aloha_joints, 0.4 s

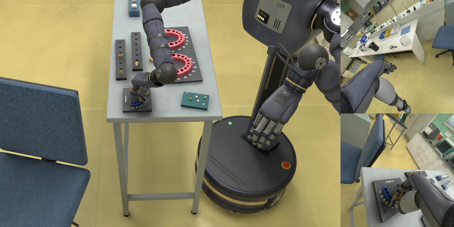R joints 72 29 -96 88 52 -109 144, 539 -229 42, 0 -6 -100, 10 -99 6, 3, tips 16 33 124, 16 59 126, 7 44 69, -10 42 61, -22 40 55. L joints 60 48 -24 112 56 -108 34, 534 298 334, 0 0 -100, -100 0 0, 96, tips 15 12 123, 21 -106 124, 4 -106 125, -13 -107 122, -28 -104 102. Torso joints 746. Base. Camera 1223 611 1178, -47 -46 -75, -73 69 3
[1.042, 0.844, -0.416, 1.962, 0.971, -1.879, 0.595, 1.00, 0.015, 0.012, 0.123, 0.021, -0.106, 0.124, 0.004, -0.106, 0.125, -0.013, -0.107, 0.122, -0.028, -0.104, 0.102, 1.262, 0.506, -1.670, 1.528, 0.909, -1.909, 2.521, 0.03, 0.016, 0.033, 0.124, 0.016, 0.059, 0.126, 0.007, 0.044, 0.069, -0.010, 0.042, 0.061, -0.022, 0.040, 0.055, 0.746, 0.000, 0.000, 0.000]

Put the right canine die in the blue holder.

[1.043, 0.843, -0.416, 1.962, 0.971, -1.879, 0.595, 1.00, 0.015, 0.012, 0.123, 0.021, -0.106, 0.124, 0.004, -0.106, 0.125, -0.013, -0.107, 0.122, -0.028, -0.104, 0.102, 1.255, 0.503, -1.672, 1.520, 0.904, -1.901, 2.520, 0.00, 0.016, 0.037, 0.123, 0.017, 0.054, 0.125, 0.007, 0.044, 0.068, -0.010, 0.042, 0.061, -0.021, 0.040, 0.054, 0.746, 0.000, 0.000, 0.000]
